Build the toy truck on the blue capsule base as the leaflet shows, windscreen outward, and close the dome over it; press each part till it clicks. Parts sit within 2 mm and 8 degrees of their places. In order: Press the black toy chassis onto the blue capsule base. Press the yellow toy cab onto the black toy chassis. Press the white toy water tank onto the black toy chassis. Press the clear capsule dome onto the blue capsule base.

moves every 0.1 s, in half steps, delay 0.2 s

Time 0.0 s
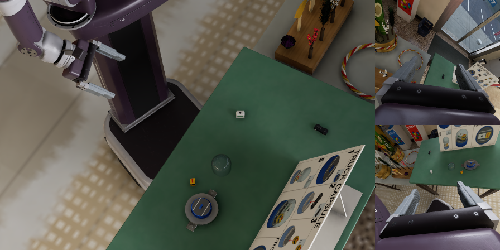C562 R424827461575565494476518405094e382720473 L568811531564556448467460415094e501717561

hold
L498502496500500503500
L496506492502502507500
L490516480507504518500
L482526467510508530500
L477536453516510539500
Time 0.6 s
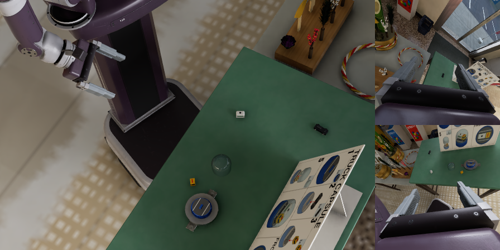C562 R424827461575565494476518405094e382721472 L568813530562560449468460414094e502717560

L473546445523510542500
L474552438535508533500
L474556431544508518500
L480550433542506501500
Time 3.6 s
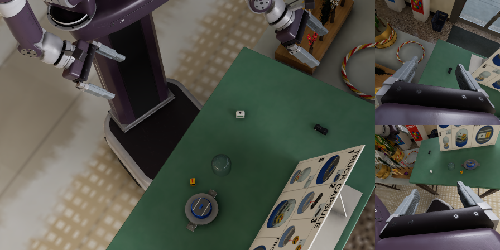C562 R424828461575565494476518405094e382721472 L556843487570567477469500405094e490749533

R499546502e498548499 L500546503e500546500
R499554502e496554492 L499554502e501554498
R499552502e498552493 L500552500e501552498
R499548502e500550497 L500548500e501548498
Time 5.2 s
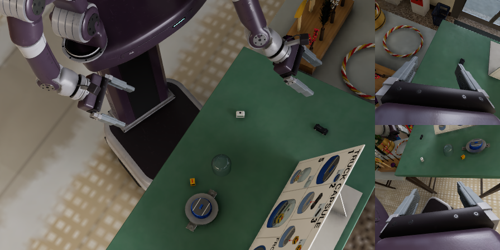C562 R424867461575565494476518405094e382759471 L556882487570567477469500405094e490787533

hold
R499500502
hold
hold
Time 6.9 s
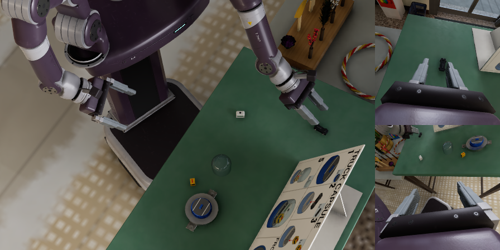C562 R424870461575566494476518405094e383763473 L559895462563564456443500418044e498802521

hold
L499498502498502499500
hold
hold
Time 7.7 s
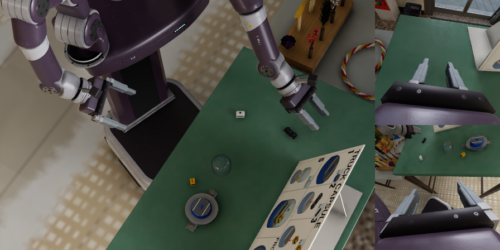C562 R424870461575565494476518405094e383763473 L559896460561564453439500420044e499804520

L452482494500510503500
L434482491502516501500e472472504
Re499500494 L424494491502518501500e476474495
Re500500500 L426508490500516503500e481484489
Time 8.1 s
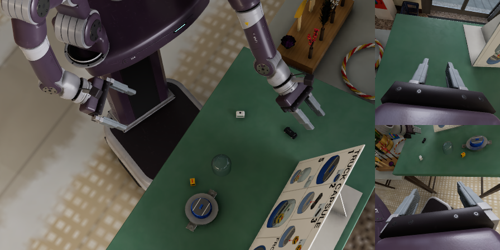C562 R424870461575566494476518405094e383763473 L554894459558565451436500423044e496802521

L443516493500514503500e483498493
L467512498e490504497
L484506501502504501500e496504499
Le498502499
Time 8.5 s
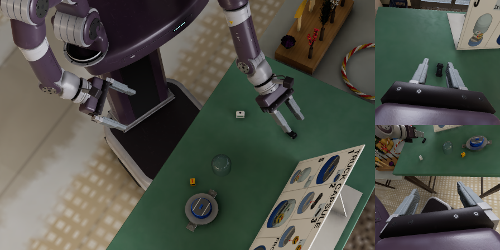C562 R424870461575565494477518405094e382763473 L539894457552566446428500431044e491798520

hold
hold
L502504497
L506508492
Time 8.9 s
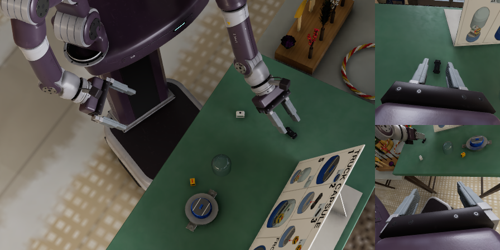C562 R424870461575565494476518405094e383763473 L537895456551567445427500432044e491798520

L508516489498500499500
L510520487498498499500
L507518490
L504514495
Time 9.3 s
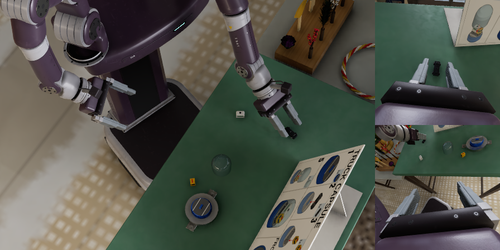C562 R424870461575565494476518405094e383763473 L539898454551566445427500432044e492801518

L500508500
hold
hold
L500498503500500500460
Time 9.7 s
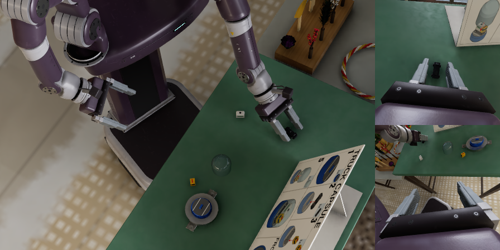C562 R424870461575566494476518405094e383763473 L540901453551566445427500431044e493804516

L500498503500500500460
L499498502500500500460
L499498502500500500486
hold
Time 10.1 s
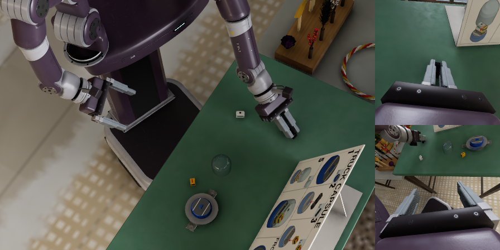C562 R424870461575565494476518405094e383763473 L540901453551566445427500431014e493804516

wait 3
L499488502
L500476500500502500500
L494460495504506501500
L485452486509514502500
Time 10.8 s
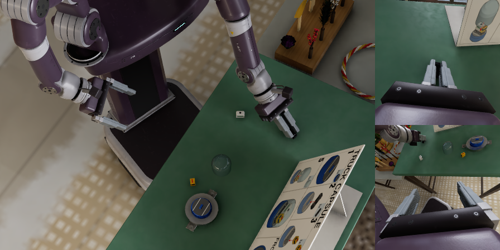C562 R424870461575566494476518405094e383763473 L539900453551566445427500431014e492803517

L471462471519526504500
L458476459526538505500
L446486448522546504500
L437488441516550505500
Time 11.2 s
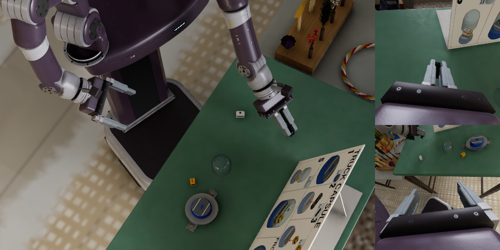C562 R424870461575565494476518405094e383763473 L536892450545571445420504440014e491796517

L429488438506550505500
L424488438501550506500e472568531
Re500500503 L414486439495554506500e483552510
Re498500499 L409490435491556508500e493542490
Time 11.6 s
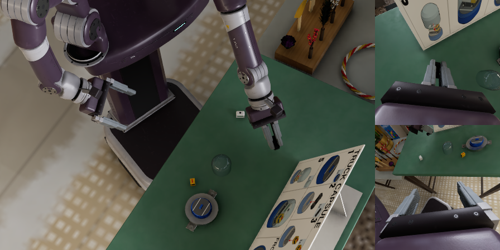C562 R424870461575566494476518405094e383763473 L524890437524579443405508471014e489798517

L407494434487556508500
L406496435484554508500e498536469
Re498500493 L405498440484550511500e500532460
Re496500495 L407500444484548511500e499538457
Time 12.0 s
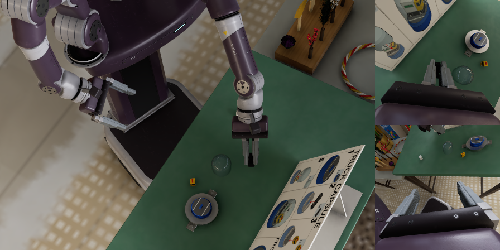C562 R424870461575566494476518405094e383763473 L505888424497577436401505510014e486808516

L416502452486542509500e501534456
L427500461488536509500e501524456
L447500474492526507500
L468500483494516505500
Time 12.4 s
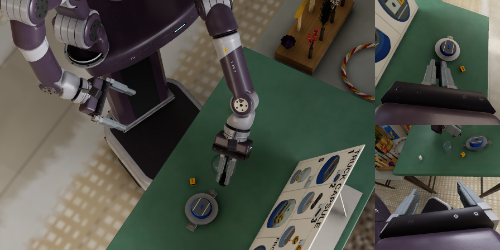C562 R424870461575566494476518405094e382763472 L486889411470570435410501543014e486814506

L483498492
hold
hold
hold
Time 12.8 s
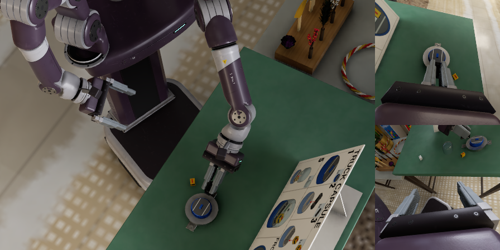C562 R424870461575565494476518405094e382763472 L477889407459566437416500554014e486818501

L496500495
L489502484
L483504473500498500500
L479504465498496499500
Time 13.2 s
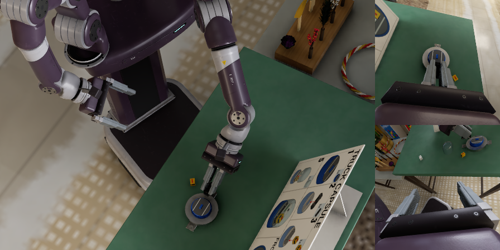C562 R424870461575565494476518405094e382763472 L477889405459566437416500554014e485818501

L476504465498496499500
L480504470e490504473
Re500500500 L487508480500498500500e494506478
L496510492
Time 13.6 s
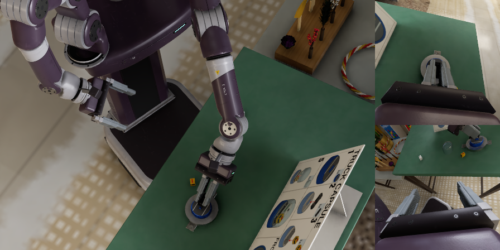C562 R424870461575565494476518405094e382763472 L472891398460566436415500553014e483821496

L500506500
L500500503
hold
hold
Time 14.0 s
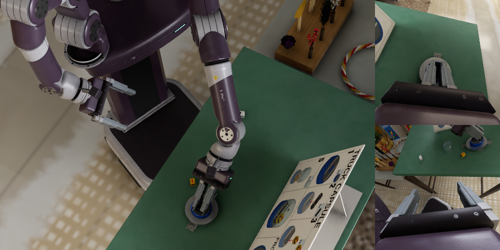C562 R424870461575565494476518405094e382763472 L471893396461566436415500552014e482823493

L499498502
L498500503
hold
hold
hold
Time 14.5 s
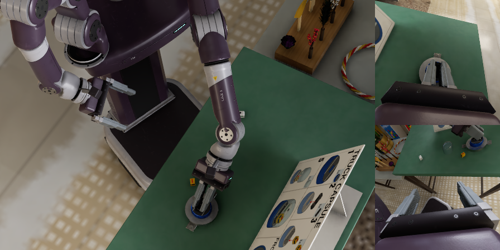C562 R424870461575565494476518405094e382763472 L471893395461566436415500552014e482823493

L500498500
L500500500
L500502503
L500504503
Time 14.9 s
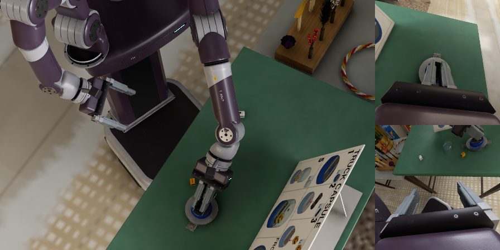C562 R424870461575565494476518405094e382763472 L471893395461566436415500552014e482823493

L500506503
L500510503
L500514503
L500518503
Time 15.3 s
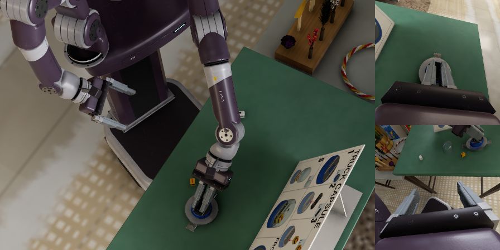C562 R424870461575565494476518405094e382763472 L471894395461566436415500552014e482824493

hold
hold
hold
L501506506
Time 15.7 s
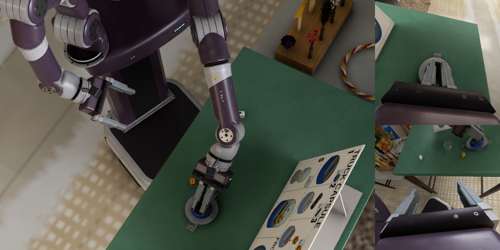C562 R423869461575565494476518405094e382763472 L471894395461565435415500552014e482825493

L500494503
L500490503
L500488503
hold
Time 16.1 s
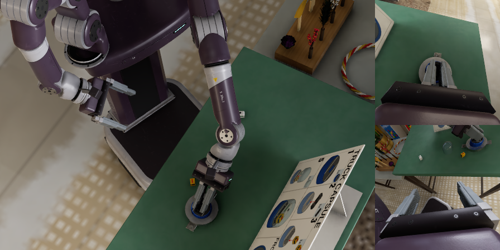C562 R424870460575565494476518405094e382763472 L471894395461566436415500552014e482824493

hold
hold
L500502503
L500508503500500500520
hold
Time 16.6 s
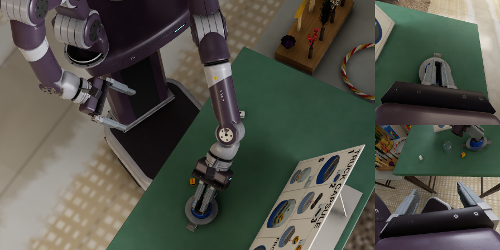C562 R424870461575565494476518405094e382763472 L471893395461566436415500552014e482823493

hold
hold
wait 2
R507502498500498500460 L500488503
R516506489497496500460 L502476504
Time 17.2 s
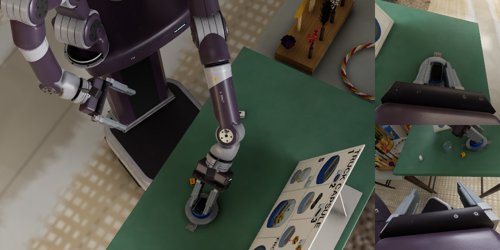C562 R424870461575565494476518405094e382763472 L471894395461566436415500552034e482824492

R528514476494494501460 L514462508498496499500
R540522463494492501484 L531452515497492500500
R553528452493490502500 L557462527499486502500
R560532442492488501500 L580476537499480502500
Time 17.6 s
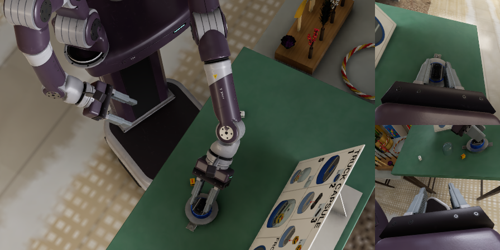C562 R427872458575566495479517404049e385765469 L472890396462566435414501551034e482820494

R565534439490486500500 L593484542497476500500
R566534437489486502500 L597486544497476500500
R565534436489486502500 L598486545497476500500
R565534436489486502500 L600484547497474500500
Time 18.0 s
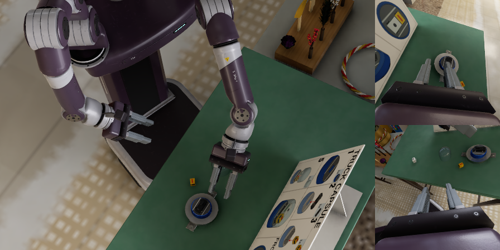C562 R439879445575567500489512401042e395772458 L487884403471564429408501539034e487813501

R564534438489488502500 L600484547497474500500
R562532439492488501500 L600486547497474500500
R556530447492488501500 L600486547497474500500
R546524455492492501500 L597486544497476500500
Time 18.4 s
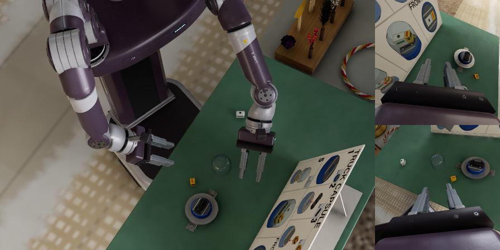C562 R453887432573568504500505400042e406782449 L509881412484562424402501521034e493809510

R531516468493494500500 L588486543497478500500
R519508481 L574488538497480500500
R509502492497500500500 L553490526497486500500
L530494517500492500500
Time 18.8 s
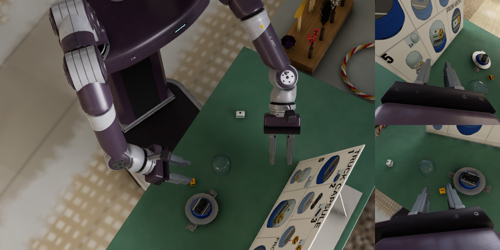C562 R463893422572569507508501400042e413789444 L529878421497560420400500504034e498807517

L513498510500496500500
L505498504
hold
hold
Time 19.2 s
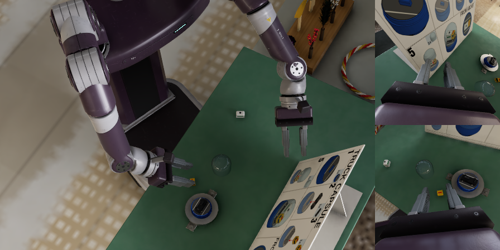C562 R465894421572569506508500400042e414790443 L537877425503560420400500497034e500807519

hold
hold
R499496502
R498496503
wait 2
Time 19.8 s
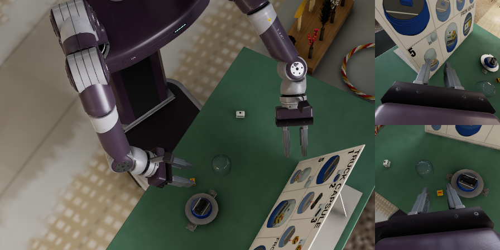C562 R465894421572569506508500400042e414790443 L537877425503560420400500496034e500807519

hold
R504506501
R507516500
R510526500
R513530500
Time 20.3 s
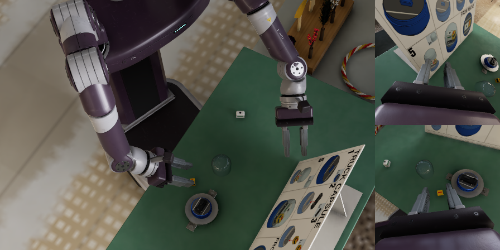C562 R465894421572569506508500400042e414790443 L537877425503560420400500496034e500807519

R510526500
R506520502
R500510503
hold
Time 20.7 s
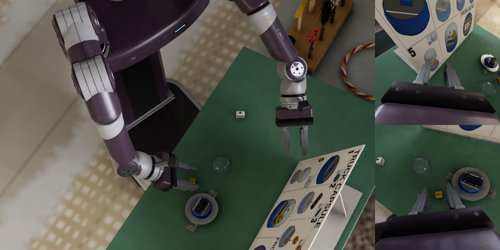C562 R467901420572569506508500400042e416796441 L537877425503560420400500496034e500807519

R499498502
hold
R499498502500498500460
R499498502500498500460
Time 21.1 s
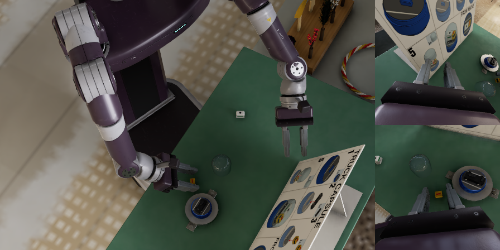C562 R467902420572569506508500400042e416797441 L537877425503560420400500496034e500807519

R500498500500500500476
hold
R500498503
hold
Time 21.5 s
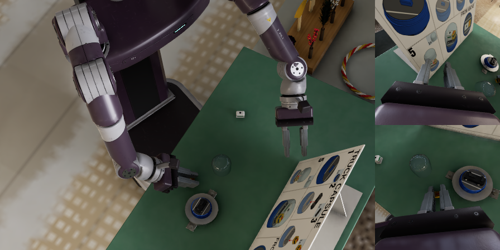C562 R467902420572569506509500400016e416798441 L537877425503560420400500496034e500807519

hold
hold
R499488502
R499476502499502502500e500492500 Le498510503
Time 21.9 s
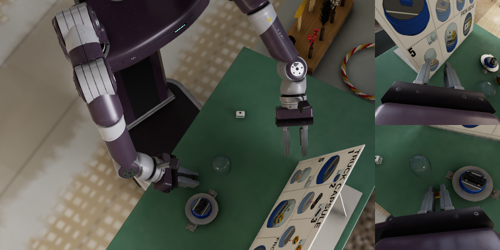C562 R468902420572569506508500400016e416798441 L537877425503560420400500496034e500807519

R500460500501508506500e501460518
R502454497502516511500e507448530
R507466490505528521500e518452536
R510486487505540526500e528464536
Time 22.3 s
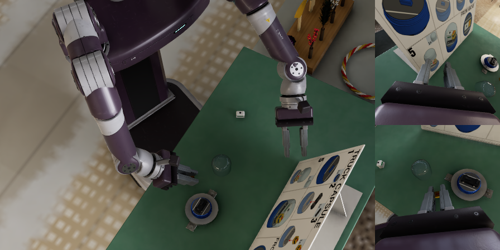C562 R468896420570571503504501400016e416793443 L537877425503560420400500496034e500808519

R509494484504546528500e533470537
R506496485503548527500e535476533
R508496483501550523500e535484533
R507496483499552519500e533492532
